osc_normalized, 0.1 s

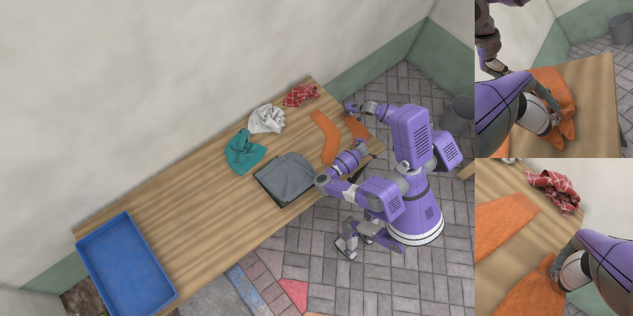R 583 -252 15, 1 0 -100, 100 5 1, 0, tips 13 53 119, 18 57 124, 4 56 124, -13 55 122. L 368 -134 16, 0 -1 -100, -57 82 -1, 0, tips 18 -48 120, 24 -59 126, 4 -52 122, -12 -52 122. Base. Camera -21 960 1983, 37 -23 -90, -60 -80 -5

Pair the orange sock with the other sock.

[0.001, 0.003, 0.027, 0.000, 0.000, 0.000, 1.00, 0.000, 0.000, 0.000, 0.000, 0.000, 0.000, 0.000, -0.006, -0.002, 0.000, 0.000, 0.000, 0.001, 0.001, 0.032, 0.000, 0.000, 0.000, 1.00, 0.000, 0.000, 0.000, 0.000, 0.000, 0.000, 0.002, 0.004, 0.006, 0.000, 0.000, 0.000, 0.000, 0.000, 0.000]
